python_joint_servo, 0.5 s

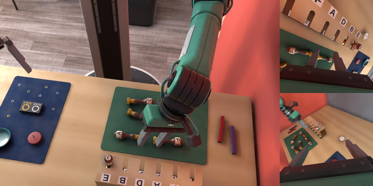R joints -32 14 14 134 -123 59 -44, 385 -252 260, 66 52 -54, 61 -79 -1, 110. L joints 10 10 -25 96 -150 84 29, 513 69 110, 12 -38 -92, 2 -92 39, 42. Torso joints 880. Base. Camera 815 -7 796, -55 9 -83, 16 99 0
right.servo_j([-0.556, 0.244, 0.248, 2.344, -2.147, 1.036, -0.761])
right.gripper.move(0.110)
left.servo_j([0.173, 0.167, -0.441, 1.671, -2.614, 1.467, 0.513])
left.gripper.move(0.042)
torso.move(0.880)
base.move(0.000, 0.000, 0.000)

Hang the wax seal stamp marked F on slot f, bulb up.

right.servo_j([-0.556, 0.245, 0.250, 2.346, -2.147, 1.037, -0.759])
left.servo_j([0.167, 0.202, -0.422, 1.667, -2.600, 1.508, 0.863])
torso.move(0.879)
